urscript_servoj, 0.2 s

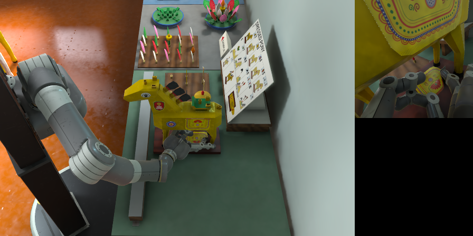R joints 93 91 35 102 46 48 -71, 525 -225 62, 86 45 -22, 35 -85 -39, 43, tips 0 15 157, 30 126 156, 0 81 178, -30 -25 119. Torso joints 824. Base. Camera -23 -949 1266, 35 52 -78, 82 -57 -1
servoj([1.6285, 1.5830, 0.6050, 1.7861, 0.7945, 0.8378, -1.2317])
rq_move(183)
set_thumb([0.000, 0.015, 0.157])
set_index([0.030, 0.126, 0.156])
set_middle([0.000, 0.081, 0.178])
set_ring([-0.030, -0.025, 0.119])
set_torso([0.824])
set_base([0.000, 0.000, 0.0000])

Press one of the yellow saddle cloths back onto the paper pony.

servoj([1.6338, 1.5796, 0.6045, 1.7849, 0.7995, 0.8322, -1.2332])
set_thumb([0.000, 0.014, 0.157])
set_index([0.030, 0.128, 0.153])
set_base([0.000, 0.000, 0.0001])
